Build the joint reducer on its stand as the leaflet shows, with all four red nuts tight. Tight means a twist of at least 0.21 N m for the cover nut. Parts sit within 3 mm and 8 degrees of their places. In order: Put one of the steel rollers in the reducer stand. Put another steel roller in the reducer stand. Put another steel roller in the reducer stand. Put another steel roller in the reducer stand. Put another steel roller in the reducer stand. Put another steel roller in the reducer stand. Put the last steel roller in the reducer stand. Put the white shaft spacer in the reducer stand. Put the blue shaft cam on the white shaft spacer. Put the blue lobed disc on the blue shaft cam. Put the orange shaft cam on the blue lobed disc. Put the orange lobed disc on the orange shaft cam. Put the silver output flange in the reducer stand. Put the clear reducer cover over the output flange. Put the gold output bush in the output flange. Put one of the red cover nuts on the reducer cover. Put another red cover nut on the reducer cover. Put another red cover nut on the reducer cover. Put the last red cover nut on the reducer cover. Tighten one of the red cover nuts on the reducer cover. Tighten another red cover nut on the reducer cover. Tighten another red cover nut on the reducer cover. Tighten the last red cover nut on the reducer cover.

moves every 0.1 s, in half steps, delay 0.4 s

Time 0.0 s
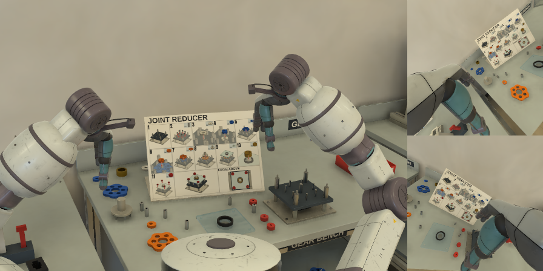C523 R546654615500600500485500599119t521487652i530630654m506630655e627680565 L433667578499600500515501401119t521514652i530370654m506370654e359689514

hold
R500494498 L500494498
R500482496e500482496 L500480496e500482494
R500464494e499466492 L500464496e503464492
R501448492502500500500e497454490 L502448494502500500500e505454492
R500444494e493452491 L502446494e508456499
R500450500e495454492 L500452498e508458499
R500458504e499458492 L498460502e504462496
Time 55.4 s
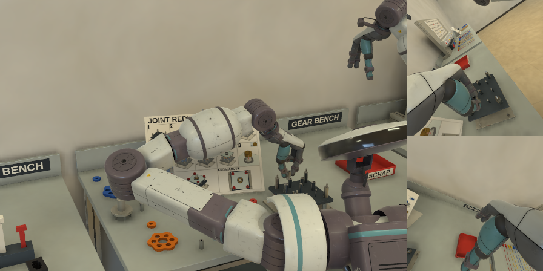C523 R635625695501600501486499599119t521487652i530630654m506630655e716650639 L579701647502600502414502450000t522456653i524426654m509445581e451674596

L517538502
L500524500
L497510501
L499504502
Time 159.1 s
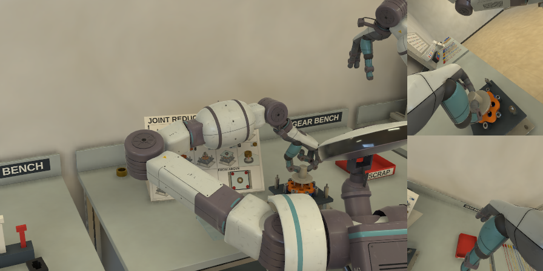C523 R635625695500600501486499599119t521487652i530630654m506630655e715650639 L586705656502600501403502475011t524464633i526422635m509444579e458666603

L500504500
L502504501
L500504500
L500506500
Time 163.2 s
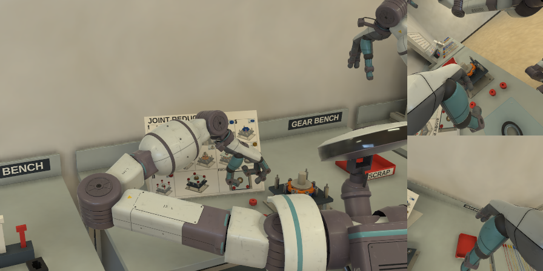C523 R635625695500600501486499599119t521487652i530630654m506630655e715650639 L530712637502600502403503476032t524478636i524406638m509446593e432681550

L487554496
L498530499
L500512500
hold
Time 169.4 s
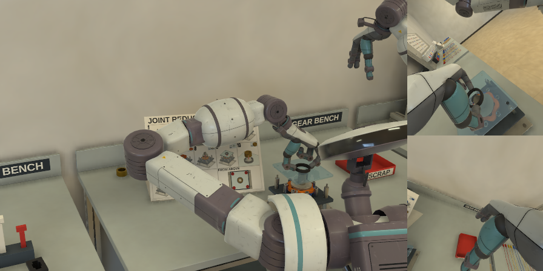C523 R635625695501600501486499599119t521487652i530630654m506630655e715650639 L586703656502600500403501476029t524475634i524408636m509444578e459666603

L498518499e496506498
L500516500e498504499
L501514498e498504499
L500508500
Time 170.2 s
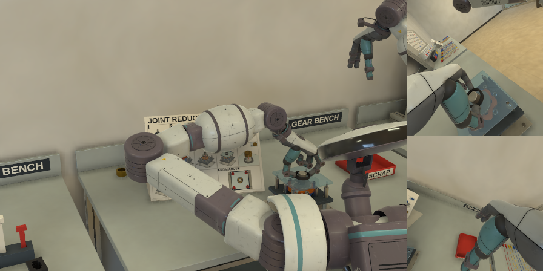C523 R635625695500600501486499599119t521487652i530630654m506630655e715650639 L586710656501600499403501476029t524475634i524408636m509444578e458669603

L500506500
L500504500
L500504500
hold
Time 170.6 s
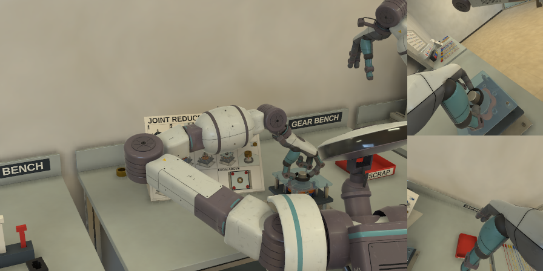C523 R635625695500600501486499599119t521487652i530630654m506630655e715650639 L586711656501600499403501476029t524475634i524408636m509444578e458669603

hold
hold
L500504500t502492498i501508497
L500510500t502494499i501506498
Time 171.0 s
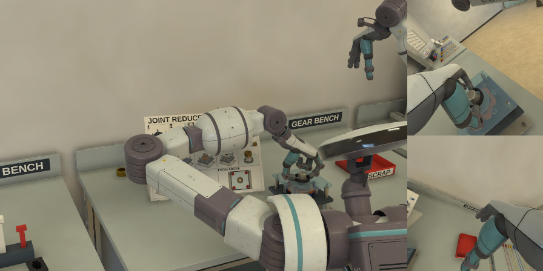C523 R635625695500600501486499599119t521487652i530630654m506630655e715650639 L586712656501600499403501476029t524475634i524408636m509444578e458670603

Lt500498500i500502500
Lt499500501i500500501
Lt499501502i500500502
L502498501t498500502i500500502
L502496501
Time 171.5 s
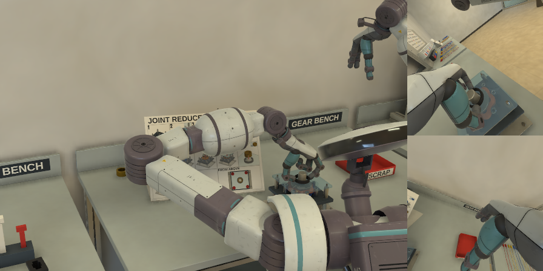C523 R635625695500600501486499599119t521487652i530630654m506630655e715650639 L586713656501600499403501476029t524476634i524408636m509444578e458671604

L499492502500502500500
L499474502
L500452500500500500500t501500498i500500498m500501510e503474495
L501424498500496500500i500500498e503456493
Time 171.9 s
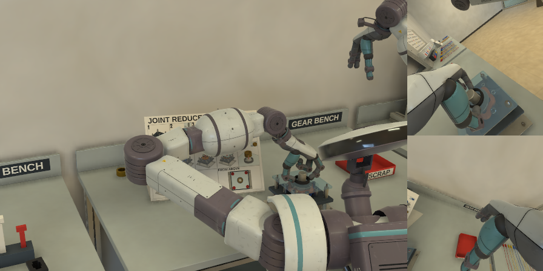C523 R635625695500600501486499599119t521487652i530630654m506630655e715650639 L586713656501600499403501476031t523477636i524407638m509444578e458670604

L501400498500492500500e506448492
L495382502500490500500m500500507e509446491
L484372506500488500500m500500505e507444486
L458380513500486500500e496456476
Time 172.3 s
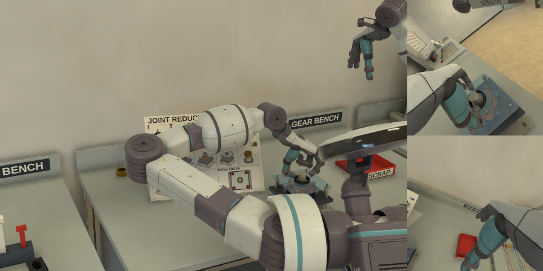C523 R635625695501600501486499599119t521487652i530630654m506630655e715650639 L586706656502600500403501476030t523477636i524407637m509446584e459666603

L430396521500484500500e485470466
L398432533500484500500e469492454
L378464541500484500500e459510447
L369488545500482500500e457520446
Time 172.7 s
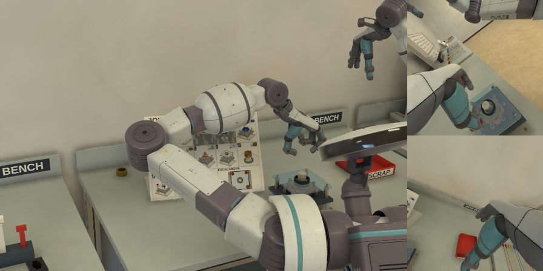C523 R635625695500600501486499599119t521487652i530630654m506630655e715650639 L583681657502600500405502468030t523477635i524407637m509446593e459655600

L367500545499482502500e462522450
L370502544499482502500e464524451
L371502542499480502500e470520457
L370502544501480503500e474518458
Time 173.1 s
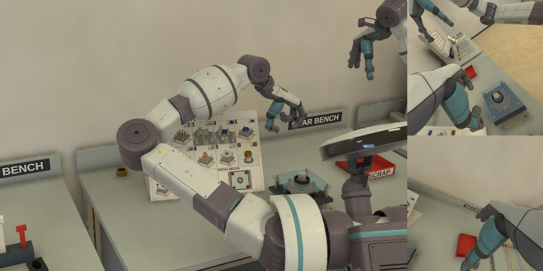C523 R635625695500600501486499599119t521487652i530630654m506630655e715651639 L562669664503600501410503457031t523477635i524407637m509446593e452656589

L368502543501480503500e478514463
L368502543501480503500e482514469
L370502544501480503500e485512475
L372502545501480503500e490506480
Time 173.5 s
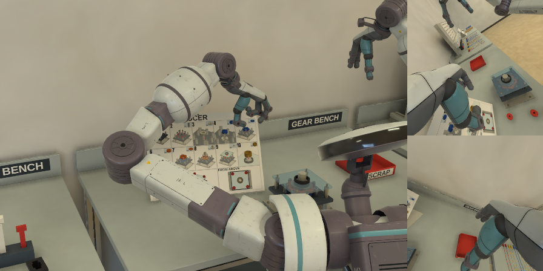C523 R635625695500600501486499599119t521487652i530630654m506630655e715650639 L535669672503600500416502445031t523477635i524407637m509446593e445661580

L370502544499478502500
L370502544501478503500
L369502545501478503500e498506499
L370502544501480503500e502496501
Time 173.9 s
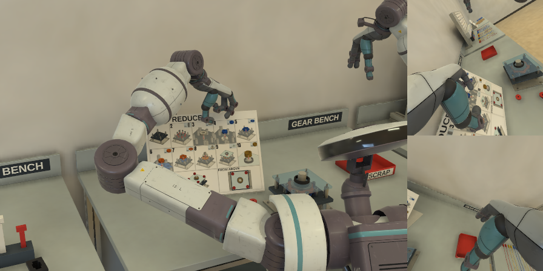C523 R635625695501600501486499599119t521487652i530630654m506630655e715650639 L508669682502600501425502434031t523477635i524407637m509446593e442663574

L370502544501478503500e506494512
L372502545501478503500e509494518
L371502546501480503500e514494522
L371502546503480504500e517486533
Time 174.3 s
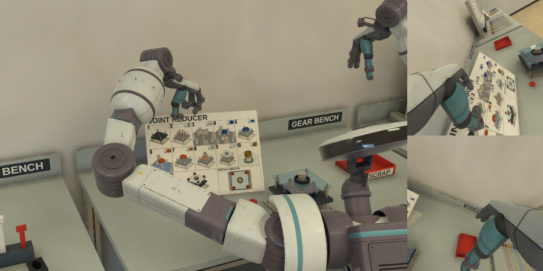C523 R635625695501600501486499599119t521487652i530630654m506630655e715650639 L478669692503600501437502422031t523477635i524407637m509446593e441664574

L372504545503480504500e522486542
L374514544501480503500e528488547
L377530543501480503500e531492551
L395562538500482504500
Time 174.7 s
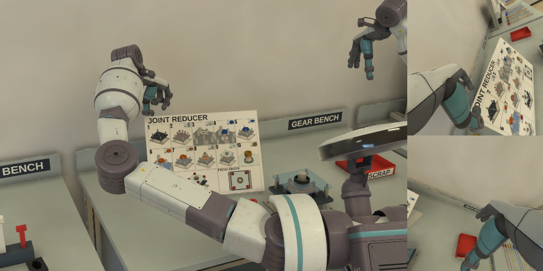C523 R635625695501600501486499599119t521487652i530630654m506630655e715650639 L454669699503600501447502415031t523477635i524407637m509446593e444662579

L418592531500482504500
L450620520502482505500
L473634509502484505500e462562459
L490638502501484503500e461558448
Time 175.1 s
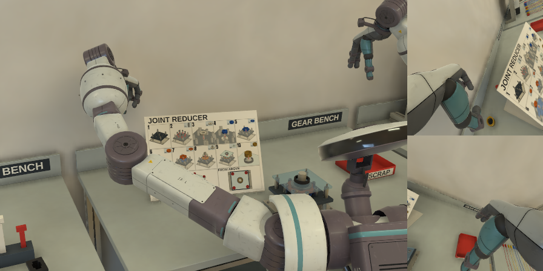C523 R635625695501600501486499599119t521487652i530630654m506630655e715650639 L426674709503600502461503408031t523477635i524407637m509446593e450661589

L500636500502486501500
L504630500502488501500
L504620502502490501500
L504596502e488534479
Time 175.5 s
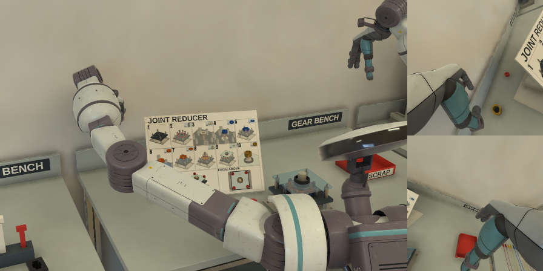C523 R635625695501600501486499599119t521487652i530630654m506630655e715650639 L419697711501600502470502404031t523477635i524407637m509446593e445672584

L502570501502496501500e492520485
L503536499
hold
hold
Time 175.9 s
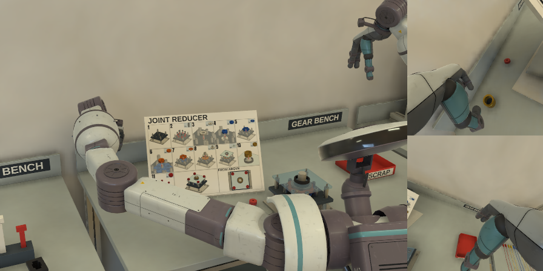C523 R635625695500600501486499599119t521487652i530630654m506630655e715650639 L419722711500600502479502402031t523477635i524407637m509446593e441682578

hold
hold
L511508505
L520516510
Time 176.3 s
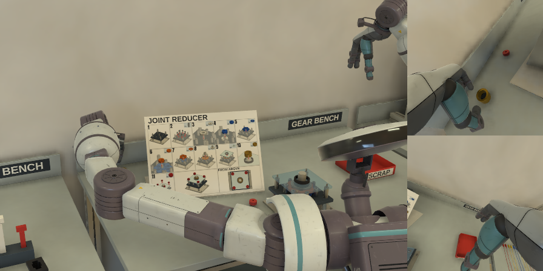C523 R635625695500600501486499599119t521487652i530630654m506630655e715650639 L419729711500600503480503402031t523477635i524407637m509446593e440684577

L524526510
L521530508t501499498i501502498
L513530504t501495498i501505498
L505522503
L500512500i500505500
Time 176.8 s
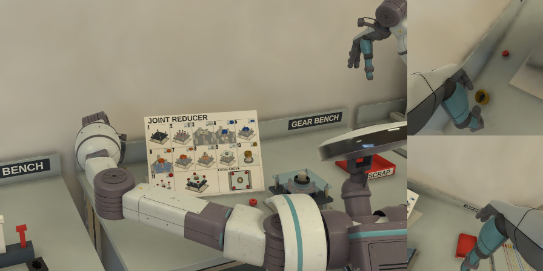C523 R635625695501600501486499599119t521487652i530630654m506630655e715650639 L422732713500600503480503402031t523477635i524407637m509446593e440685577

L500504500501498498500t500498500i500505500
Lt500501500
L500502500500502500500t500501500i500501500
Lt500497499i500502499m500500498
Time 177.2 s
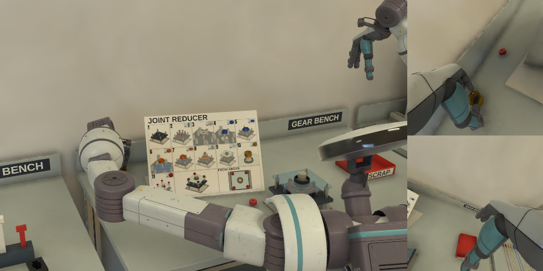C523 R635625695501600501486499599119t521487652i530630654m506630655e715650639 L424736713500600503480503402024t524473633i525411635m509446593e440687577

Lt501494498i501504498m500501496
Lt501493498i501505498
Lt500493499i501507498m500500496
L500496500t500494499m500500496
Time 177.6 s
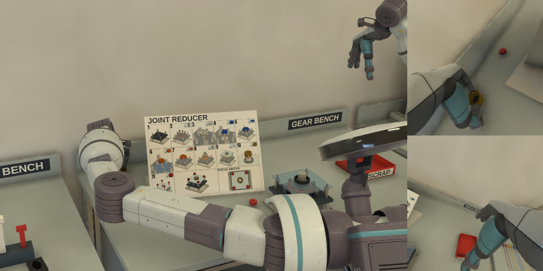C523 R635625695500600501486499599119t521487652i530630654m506630655e715650639 L424737713500600503479503402023t524473633i525414635m509446593e440687577

L500482500m500500496
L500462500m500500496
L502436501500502500500e504472506
L502412501500506500500m500500496
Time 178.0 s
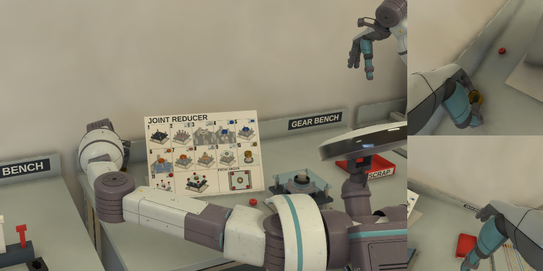C523 R635625695501600501486499599119t521487652i530630654m506630655e715650639 L424737713500600503479503402020t524471633i525415635m509446588e440687577

L503390499500508500500
L500378500498510499500m500499497
L502370501498512499500e523446535
L502368501500514500500e528440538
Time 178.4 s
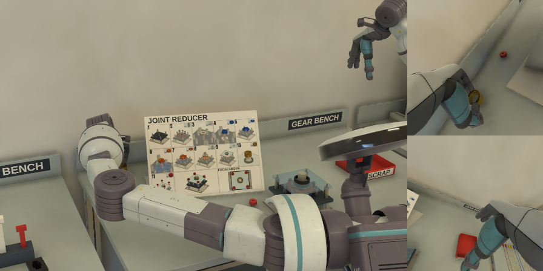C523 R635625695501600501486499599119t521487652i530630654m506630655e715650639 L424725713500600503477503403020t524470633i525415635m509446583e441682578

L504366500499514502500m500499499e535436543
L511368496499514502500e537438547
L533376492500516500500e531442528
L556390481498516499500
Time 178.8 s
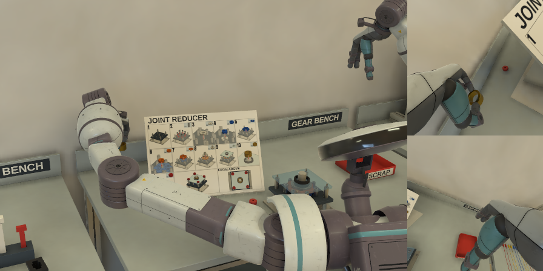C523 R635625695501600501486499599119t521487652i530630654m506630655e715650639 L424699713501600503469503405020t524470633i525415635m509445580e445672584

L585418470497516501500
L607448463499516502500
L618476459500518500500e472504448
L623492457499518497500
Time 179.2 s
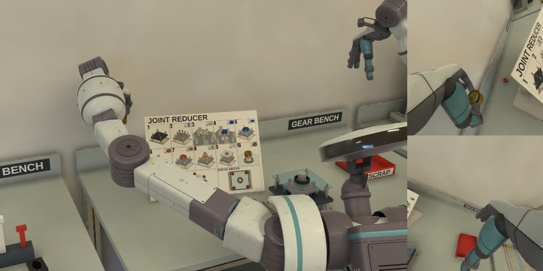C523 R635625695501600501486499599119t521487652i530630654m506630655e715650639 L428677712501600503460503408021t524470633i525415635m509444579e450661590

L624500455499518497500
L626500456499520497500e483512467
L626500456499520497500e488506479
L628500455499520497500e492506485
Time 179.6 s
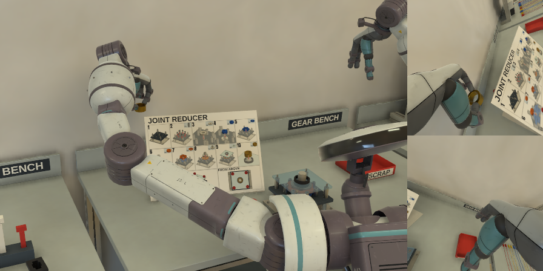C523 R635625695500600501486499599119t521487652i530630654m506630655e715651639 L453667703500600503449502414021t524470633i525415635m509444579e445661581

L628500455499520497500e495504491
L626500456497520496500e499500497
L626500456497520496500e503496504
L626500456499520497500e505496509
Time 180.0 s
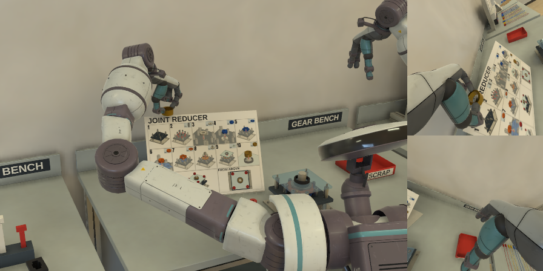C523 R635625695500600501486499599119t521487652i530630654m506630655e715650639 L476667695500600503439502421021t524470633i525415635m509444579e442663575

L626500456499518497500e507494512
L626500456499518497500e511490519
L628500455499518497500e516490528
L628500455499520497500e517486528
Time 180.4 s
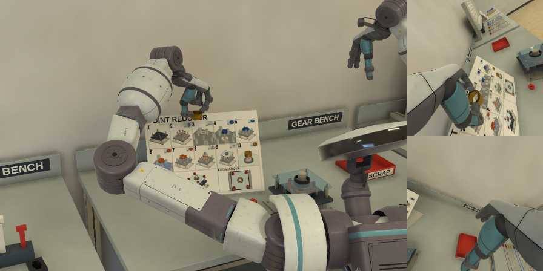C523 R635625695501600501486499599119t521487652i530630654m506630655e715651639 L502667685500600502428502430021t524470633i525415635m509444579e443662575

L627502457499518497500e522482533
L627500457498518499500e526482539
L627500457499518497500e528484543
L626500455499518497500e532482544
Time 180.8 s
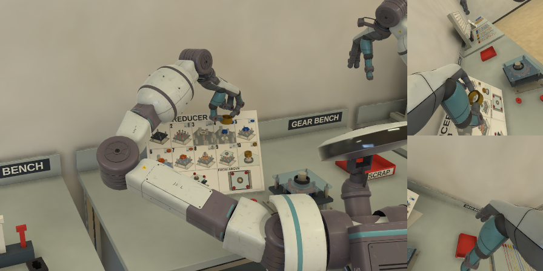C523 R635625695501600501486499599119t521487652i530630654m506630655e715650639 L527667676501600502420502440021t524470633i525415635m509444579e445660580

L626504455499516497500e535480546
L624512456498514499500e540480550
L617536461499514497500e537488547
L602564465501514498500e532504544
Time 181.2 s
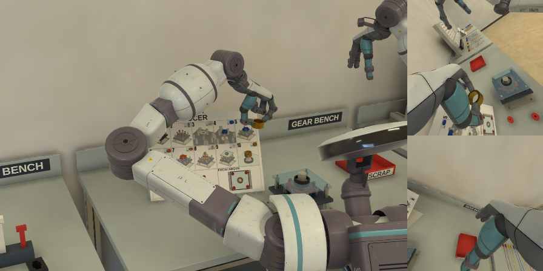C523 R635625695501600501486499599119t521487652i530630654m506630655e715651639 L556667666501600502412502452021t524470633i525415635m509444579e451655588

L571594477501514498500e515528534
L543612485499512497500e504542524
L516610494499510497500e494548513
L504596497499508497500e488548506
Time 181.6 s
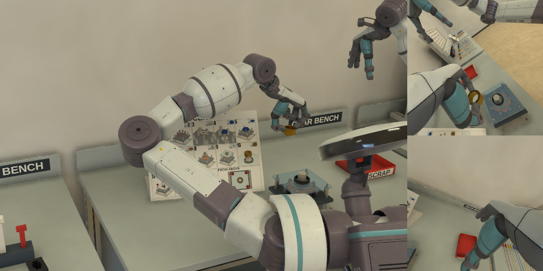C523 R635625695500600501486499599119t521487652i530630654m506630655e715650639 L578672658501600502408501460021t524470633i525415635m509444579e459652598

L500570500
L500546500
L500522500
L500510500
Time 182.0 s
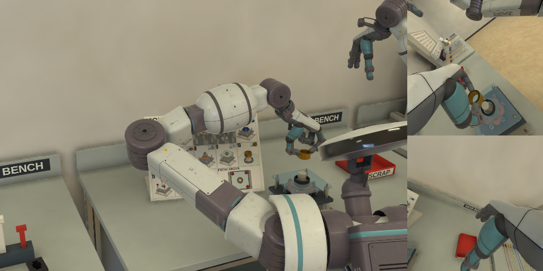C523 R635625695501600501486499599119t521487652i530630654m506630655e715650639 L585693656501600502405501468021t524470633i525415635m509444579e459661602

hold
L500502500
hold
hold
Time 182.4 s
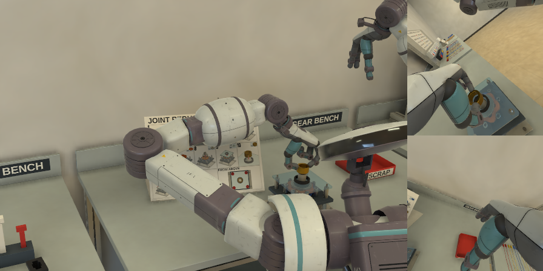C523 R635625695500600501486499599119t521487652i530630654m506630655e715650639 L585702656502600501405502469021t524470633i525415635m509444579e458665602

hold
L502498501
L504500502501500503500
L502510501
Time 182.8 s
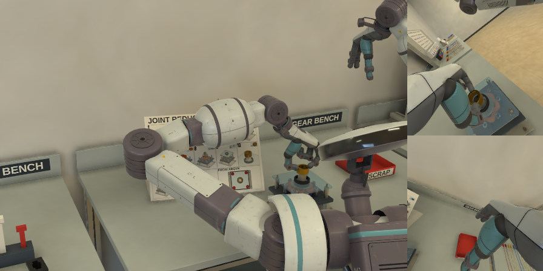C523 R635625695500600501486499599119t521487652i530630654m506630655e715650639 L585702656502600501405502469021t524470633i525415635m509444579e458665602

L500520500
L499524502
L499524502500498500500
L500520500498486499500e496496494
L499512497500472500500e494482486
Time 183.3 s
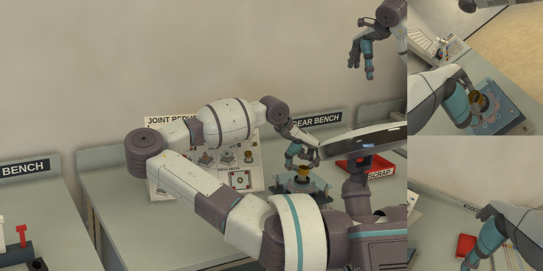C523 R635625695500600501486499599119t521487652i530630654m506630655e715650639 L586705656501600502405501469021t524470633i525415635m509444579e458665602

L499504497500464500500e494474484
L499502497500462500500
L500500500500460500500
L500500500502464501500
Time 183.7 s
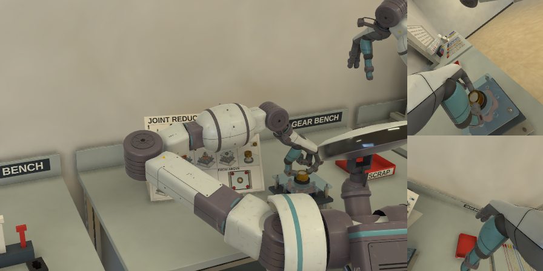C523 R635625695501600501486499599119t521487652i530630654m506630655e715650639 L586708656501600501408501460021t524470633i525415635m509444579e457665601

L500502500502492501500
L500502500502522501500e496510500
L499504502500538500500
L500504500500538500500
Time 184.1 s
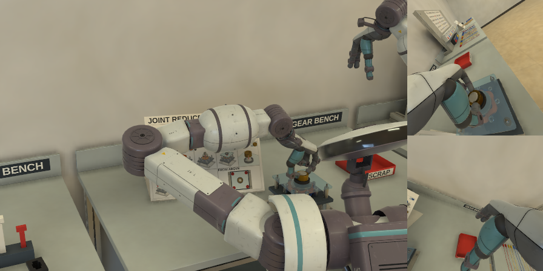C523 R635625695500600501486499599119t521487652i530630654m506630655e715650639 L585709656500600501423501436021t524470633i525415635m509444579e457660599

L502504501500526500500
hold
L500500500
hold
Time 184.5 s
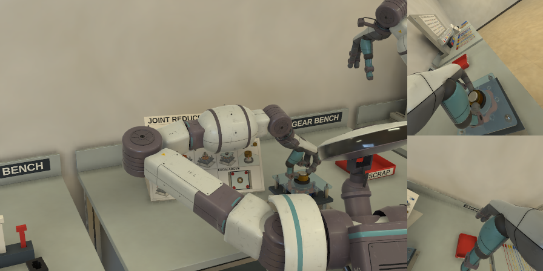C523 R635625695501600501486499599119t521487652i530630654m506630655e715650639 L586710656500600502412501453021t524470633i525415635m509444579e457664600

hold
hold
L500500500498498499500t500497499i500503499
Lt499500500i500501500
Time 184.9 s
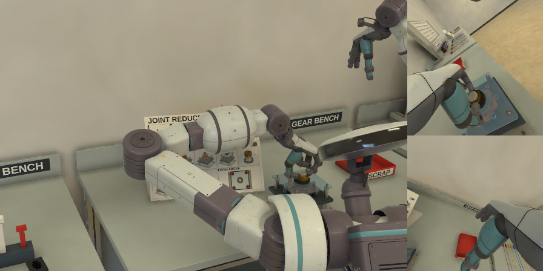C523 R635625695500600501486499599119t521487652i530630654m506630655e715650639 L586710656500600502409501458021t524470633i525415635m509444579e457665601

Lt500501500i500499500
L500498500500502500500
L500494500t500501500i500499500
L500492500t500502500i500499500e503490499
L501482498t500505500i499495500m500501503
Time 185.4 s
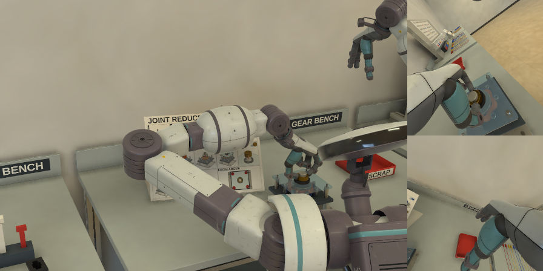C523 R635625695500600501486499599119t521487652i530630654m506630655e715650639 L586710656500600501410501457022t524471634i525413635m509444579e457665601

L501470498t500505501i499494501m500501507
L500456500m500500507
L500446500m500500508
L500444500i500499501m500500507e506472496
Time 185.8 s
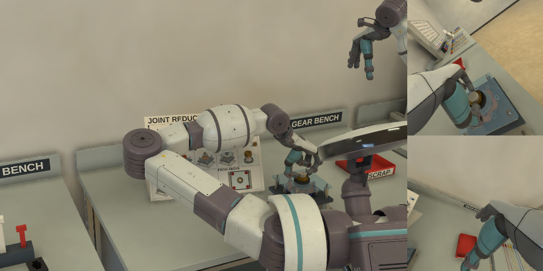C523 R635625695501600501486499599119t521487652i530630654m506630655e715650639 L586708656500600501409501458025t524474634i525411635m509445580e457663601

L500450500e508472497
L500468500m500500503
hold
hold
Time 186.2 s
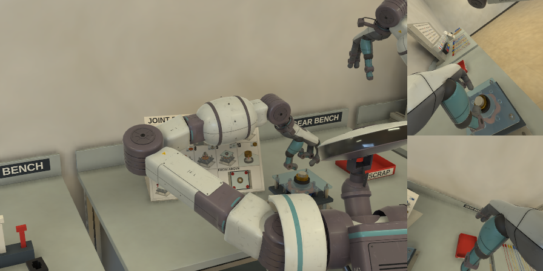C523 R635625695501600501486499599119t521487652i530630654m506630655e715650639 L586698656500600501409501458031t524477635i524407636m509445590e458660600

hold
hold
hold
Lt500502504i500496506m500500505
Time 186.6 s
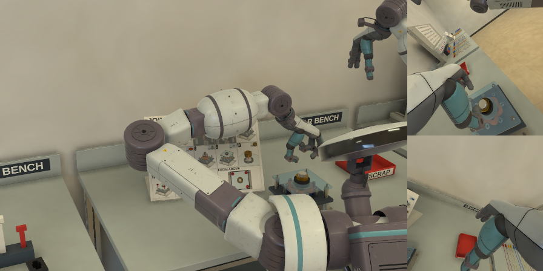C523 R635625695500600501486499599119t521487652i530630654m506630655e715651639 L586694656500600501409501458031t524477635i524406637m509445593e459658600

L500500500t500512514i502485515m499498525
Lt501525518i504473516m498472550
Lt498530512i508472509m500434553
Lt498522504i507485503m502437533
Lt498511499i505495500m502459510
Lt499505499i502497500m501480500
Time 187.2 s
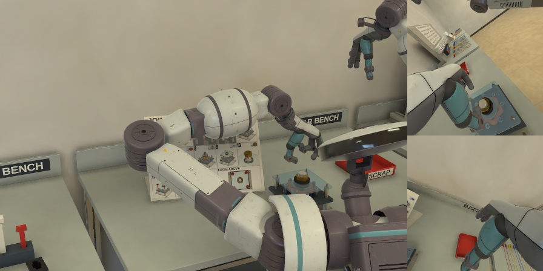C523 R635625695500600501486499599119t521487652i530630654m506630655e715651639 L586694656500600501409501458045t524485645i525394649m508446611e459658600

hold
hold
L498474499t500497501i500502501m500501500
L492452494t500494502i500505501m500506500
